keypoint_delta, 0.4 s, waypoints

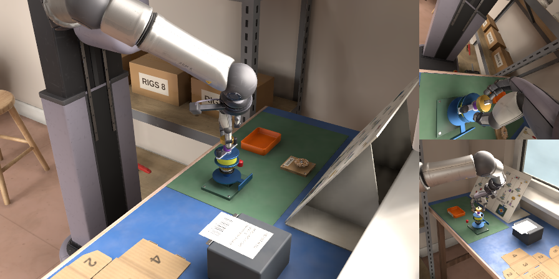R 33 523 891, 0 100 -2, -5 2 100, 37, tips 12 15 105, 20 64 105, 5 64 106, -8 35 50. Base. Camera 652, -1 51 86, 100 1 0

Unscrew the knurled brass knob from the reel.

R500499500446501529556499479t501500500i500500500m500500500r500499505 B500500500
